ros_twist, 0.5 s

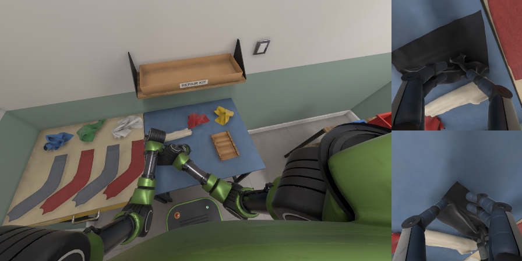R 421 -13 834, 7 6 -100, -52 85 1, 36, tips 0 -27 145, 12 26 147, -12 26 147. L 515 129 839, -1 -8 -100, 63 77 -6, 36, tips 0 27 145, 12 -26 147, -12 -26 146. Base. Camera 100 -16 1669, 51 -12 -85, -23 -97 0

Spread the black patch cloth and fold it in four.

right_twist: {linear: {x: -0.001, y: 0.010, z: -0.008}, angular: {x: -0.03, y: 0.04, z: -0.34}}
right_gripper: {position: 0.036}
right_thumb: {thumb_x: 0.000, thumb_y: 0.000, thumb_z: 0.000}
right_index: {index_x: 0.000, index_y: 0.000, index_z: 0.000}
right_middle: {middle_x: 0.000, middle_y: 0.000, middle_z: 0.000}
left_twist: {linear: {x: -0.031, y: 0.051, z: 0.011}, angular: {x: 0.04, y: -0.04, z: -0.53}}
left_gripper: {position: 0.036}
left_thumb: {thumb_x: 0.000, thumb_y: 0.000, thumb_z: 0.000}
left_index: {index_x: 0.000, index_y: 0.000, index_z: 0.000}
left_middle: {middle_x: 0.000, middle_y: 0.000, middle_z: 0.000}
cmd_vel: {linear: {x: 0.000, y: 0.000}, angular: {z: 0.000}}
